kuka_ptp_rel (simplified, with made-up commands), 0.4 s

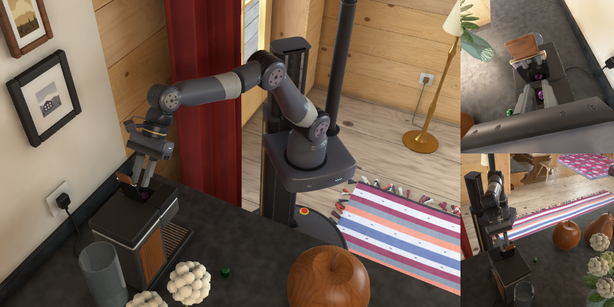R joints 71 41 36 17 67 -28, 335 -631 316, 46 -45 -77, -70 -71 0, 22. Torso joints 523. Camera 1205 -635 1177, -71 20 -68, 29 96 -1

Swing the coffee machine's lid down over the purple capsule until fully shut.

PTP_REL {A1 0.44, A2 -1.19, A3 -2.50, A4 8.14, A5 -9.65, A6 -3.06}
GRIP(13.9)
